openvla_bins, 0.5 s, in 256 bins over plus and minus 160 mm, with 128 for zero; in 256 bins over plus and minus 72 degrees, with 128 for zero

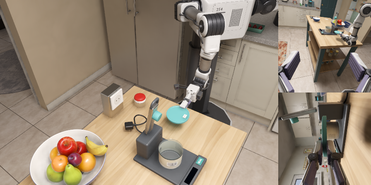R 206 68 1116, -53 59 -61, 6 74 67, 8. L 927 -270 1090, -82 47 -31, -56 -62 54, 96. Camera 868, -4 -77 -63

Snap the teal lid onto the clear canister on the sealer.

119 167 46 124 122 127 1 128 128 128 128 128 128 255
